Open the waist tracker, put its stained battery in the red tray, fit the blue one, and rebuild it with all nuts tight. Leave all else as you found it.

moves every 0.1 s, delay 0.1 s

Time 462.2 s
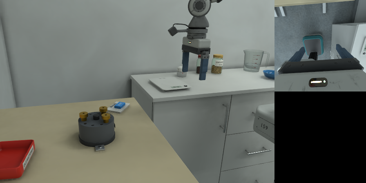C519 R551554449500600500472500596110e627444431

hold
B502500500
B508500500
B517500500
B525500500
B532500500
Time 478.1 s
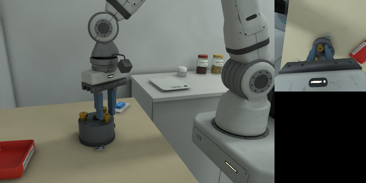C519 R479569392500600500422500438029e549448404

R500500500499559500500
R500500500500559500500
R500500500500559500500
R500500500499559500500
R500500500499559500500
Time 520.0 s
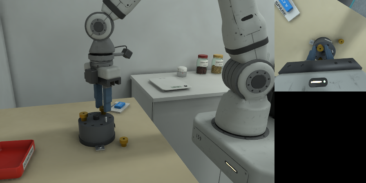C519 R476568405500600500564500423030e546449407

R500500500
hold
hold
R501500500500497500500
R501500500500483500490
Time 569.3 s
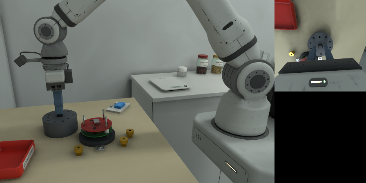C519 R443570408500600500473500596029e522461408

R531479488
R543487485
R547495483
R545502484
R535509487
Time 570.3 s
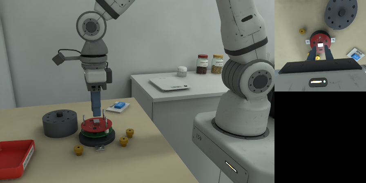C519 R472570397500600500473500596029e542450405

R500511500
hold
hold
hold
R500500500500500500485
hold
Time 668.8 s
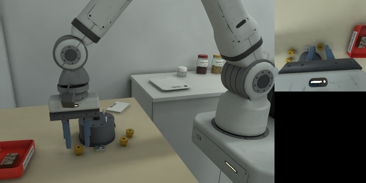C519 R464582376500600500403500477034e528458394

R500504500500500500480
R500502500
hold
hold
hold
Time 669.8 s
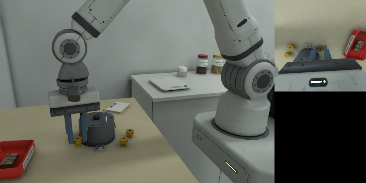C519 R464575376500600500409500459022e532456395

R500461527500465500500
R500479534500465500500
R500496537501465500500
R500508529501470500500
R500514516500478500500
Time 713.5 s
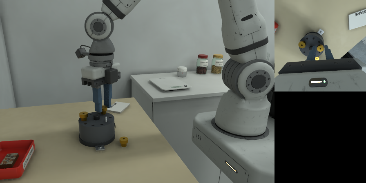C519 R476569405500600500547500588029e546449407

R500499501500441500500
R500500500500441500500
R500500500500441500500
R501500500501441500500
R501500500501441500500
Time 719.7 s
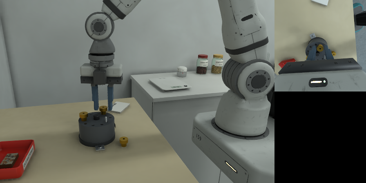C519 R476569405500600500600500508029e546449407

R500500500501441500500
R500500500501441500500
R500500500500441500500
R500500500500441500500
R501499500500441500500
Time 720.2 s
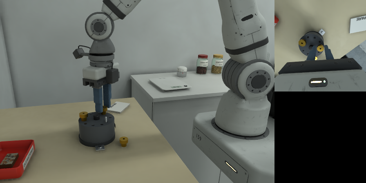C519 R476569405500600500537500593029e546449407

R500499500501441500500
R500500500501441500500
R500500500501441499500
R500500500500441499500
R500500500500441500500
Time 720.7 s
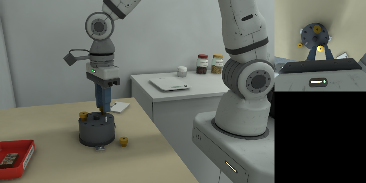C519 R476568405500600500433500574029e546449407

R500500500500441500500
R500500500500441500500
R500500500500441500500
R500500500500441500500
R500499500500441500500
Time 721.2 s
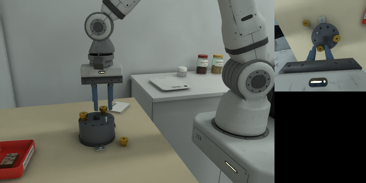C519 R476569405500600500404500473029e546449407

R500499500500446500500
R500500500500453501500
R500500500500467501500
R501500500500485500500
hold
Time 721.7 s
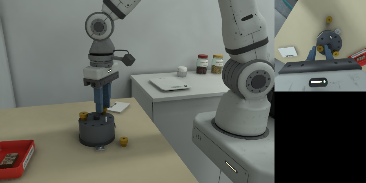C519 R476569405500600500462500407029e546449407

R500500500
hold
R500500500500500500485
hold
hold
hold
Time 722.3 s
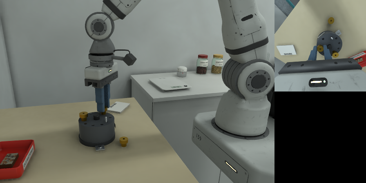C519 R476569405500600500465500406022e546449407

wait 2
R500499500500509500490
R500499500500525500500
R500499500500541500500
R500500500500551500500
R500500500500557500500
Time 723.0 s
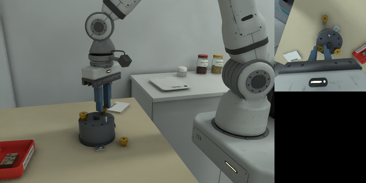C519 R476569405500600500435500424021e546449407

R500500500500559500500
R500499500500559500500
R500500500500559500500
R500500500500559500500
R501499500500559501500
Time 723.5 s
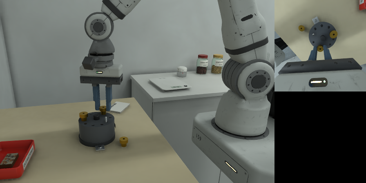C519 R476569405500600500403500522021e546449407

R501499500500559501500
R501500500499559500500
R501500500499559500500
R501499500499559500500
R501499500499559500500
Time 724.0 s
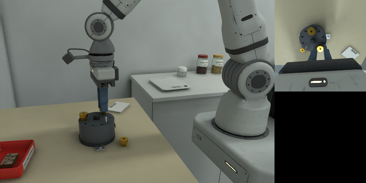C519 R476569405500600500477500597021e546449407

R501500500499559500500
R501500499499559500500
R501500499499559500500
R501500499499559500500
R501500499499559500500
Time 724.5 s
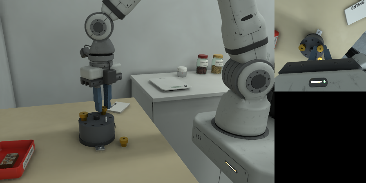C519 R476569405500600501577500564021e546449407

R501500499499559501500
R501500499499559501500
R500500499499559501500
R500499499500559500500
R500499499500555500500
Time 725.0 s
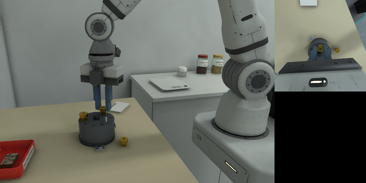C519 R476569405500600500591500460021e546449407

R500500499499548501500
R500500499500533501510
R500499499500515500508
hold
hold
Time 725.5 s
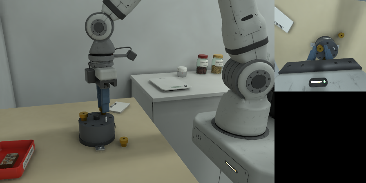C519 R476569405500600500542500409031e546449407

R500500501500491500500
R500500500500475500500
R500500500500459500500
R500500500500448500500
R500500500500443500500
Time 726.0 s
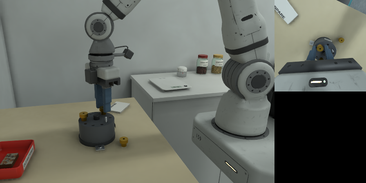C519 R476569405500600500570500429029e546449407

R500500500500442500500
R500500500500441500500
R500500500500441500500
R500500500500441500500
R500500500501441500500
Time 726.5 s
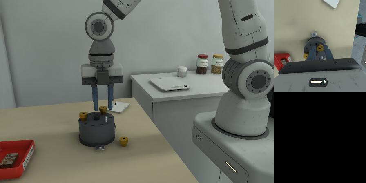C519 R476569405500600500596500530029e546449407

R500500500501441500500
R500499500500441500500
R500499500500441499500
R501500500501441500500
R500500500501441500500
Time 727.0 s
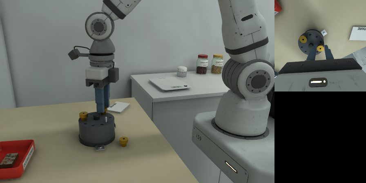C519 R476569405500600500516500599029e546449407

R500500500500441500500
R500500500500441500500
R500500500500441500500
R500500500501441500500
R500500501501441500500
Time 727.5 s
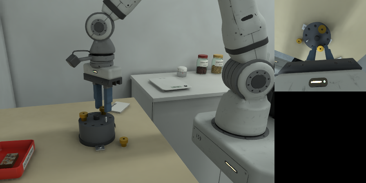C519 R476569405500600500418500558029e546449408

R501500500501441500500
R500499500500441500500
R500499500500441500500
R500500500500441500500
R500500500501446500500
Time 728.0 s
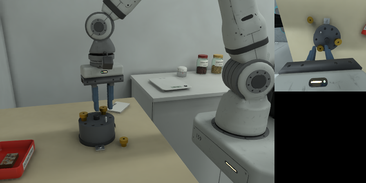C519 R476569405500600500412500452029e546449408

R500500500501453500500
R500500500500467500500
R500500500500485500500
hold
hold
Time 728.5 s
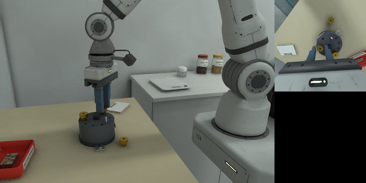C519 R476569405500600500465500406029e546449407

hold
R501500500500500500485
hold
hold
hold
hold
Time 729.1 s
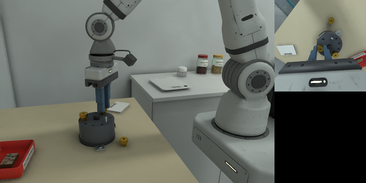C519 R476569405500600500466500406022e546449407

hold
R499499500500509500490
R499499500500525500500
R499499500499541500500
R499499500499552500500
R500499500500557500500
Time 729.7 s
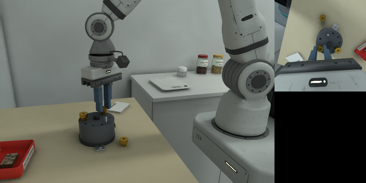C519 R476569405500600500428500430021e546449407

R500499501500559500500
R500499501500559500500
R500499501500559500500
R500499501500559501500
R501499501500559501500
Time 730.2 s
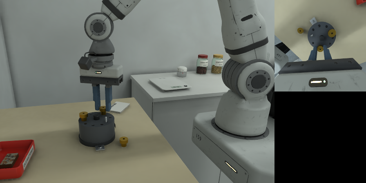C519 R476569405500600500406500533021e546449407

R501499501500559500500
R501499501500559500500
R501499500500559500500
R502499500499559500500
R502499500499559500500
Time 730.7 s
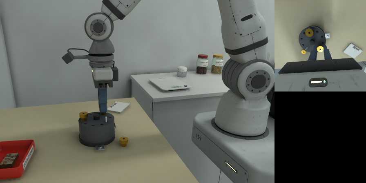C519 R476569405500600500488500599021e546449407

R502499500499559500500
R502499499499559500500
R502500499499559500500
R501500499499559500500
R501500499499559500500
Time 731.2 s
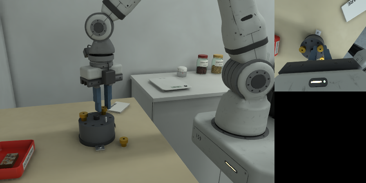C519 R476569405500600501584500555021e546449407

R501500499499559500500
R501500498499559501500
R501500498499559501500
R500499498499559500500
R500499499499555500500
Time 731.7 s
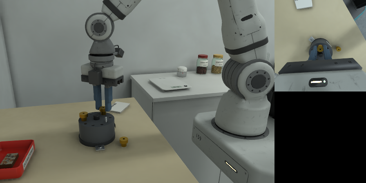C519 R476569405500600500586500449021e546449407

R500500499499547501500
R500500499500533500510
R499499499500515500508
hold
hold
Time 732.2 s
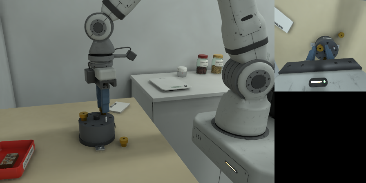C519 R476569405500600500542500409031e546449407

R501500500500493500500
R501500500500482500500
R500500500500468500500
R500500500500453500500
R500500500500445500500
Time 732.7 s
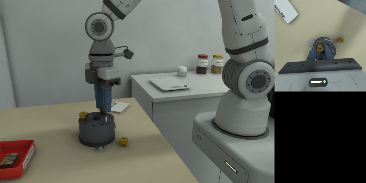C519 R476569405500600500571500430029e546449407

R500500500500443500500
R500500500500442500500
R500500500501442500500
R500500500501442500500
R500500500500442500500
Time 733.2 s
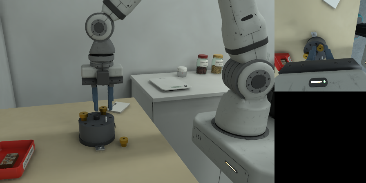C519 R476569405500600500595500530029e546449407

R500500501500442499500
R500500500500442499500
R500499500500442500500
R501499500500443500500
R501500500501443500500
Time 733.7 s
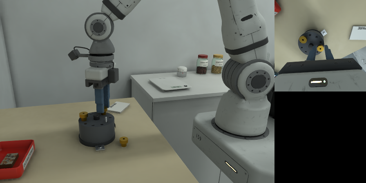C519 R476569405500600500517500598029e546449408

R500500500501442500500
R500500500500442500500
R500500500500442500500
R500500500500449500500
R500500500500460500500
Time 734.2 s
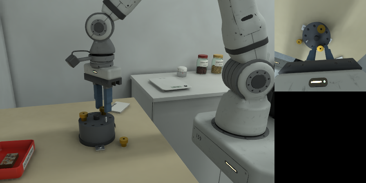C519 R476569405500600500422500562029e546449407

R500500500500475500500
R500500500500489500500
hold
hold
R500499500500500500484
hold
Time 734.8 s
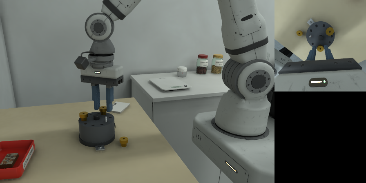C519 R476569405500600500406500535029e546449408

hold
hold
hold
hold
R501500500500502500500
R501500500500513500500
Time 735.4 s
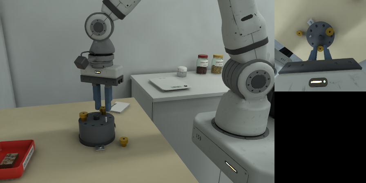C519 R476569405500600500406500535022e546449408

R501500500500526500500
R501500500500540500500
R501500500500552500500
R501500500500558500500
R501500500500559500500
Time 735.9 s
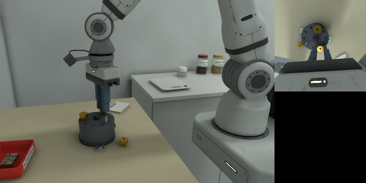C519 R476569405500600500449500586022e546449407

R501500500500559500500
R501500500500559500500
R501500500500559500500
R501500500499559500500
R501500499499559501500
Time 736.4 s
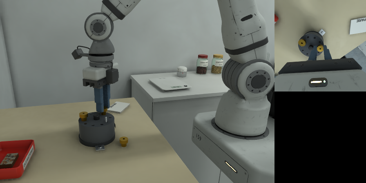C519 R476569405500600500554500584022e546449407

R501500499500557501500
R501500499500546500500
R501500499499534500500
R501500499499528500500
R501500499499527500500
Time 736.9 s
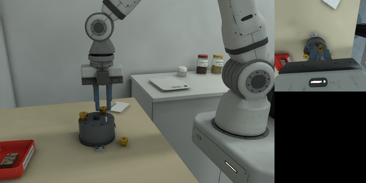C519 R476569405500600500599500515022e546449407

R501500499499527500500
R500500499499526500500
R500500499500526500500
R500500499500527500500
R500500499500527500500
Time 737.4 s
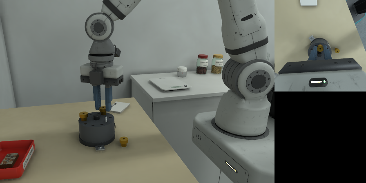C519 R476569405500600500594500466022e546449407

R500500500500499500500
hold
hold
hold
hold
R500500500500505500500
